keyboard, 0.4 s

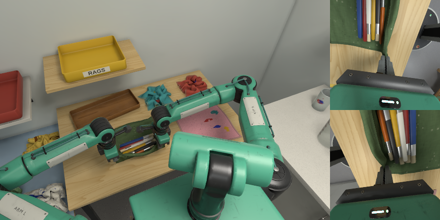R -22 884 569, -5 100 -1, -38 -1 92, 3. L -212 841 476, 5 100 2, 39 0 -92, 3. Base. Camera 921, 0 74 67, 100 -1 0

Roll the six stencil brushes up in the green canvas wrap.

R> a1 r18 w5 L> a1 r3 w5
